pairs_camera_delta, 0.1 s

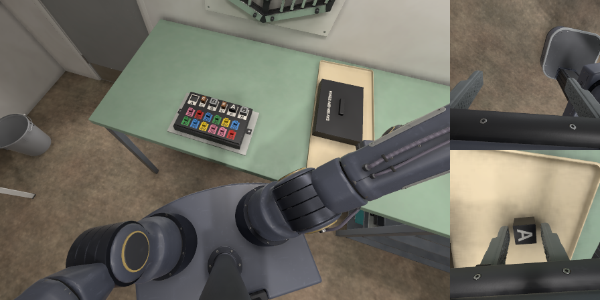R 472 66 751, 0 40 92, -6 91 -40, 41. L -496 143 361, 0 40 91, 94 -32 14, 110. Base. Head -15 66. Camera 745, 0 -41 -91

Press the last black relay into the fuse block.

R: position x=+0 y=+0 z=+1 | L: position x=+0 y=+0 z=+0 rotation rx=-0.1 ry=+0.0 rz=+0.0 | base forward=+0 left=+0 turn_left=+0.0
